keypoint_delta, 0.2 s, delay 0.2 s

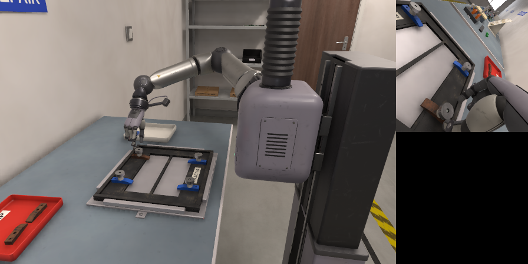R -203 393 818, 0 100 0, -28 0 -96, 21, tips 12 15 104, 12 63 105, 5 36 62, -9 33 55. Base. Camera 458, 0 40 92, 100 0 0

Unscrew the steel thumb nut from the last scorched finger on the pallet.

R500522499499499496502499505t500501500i500500500m500500500r500500500
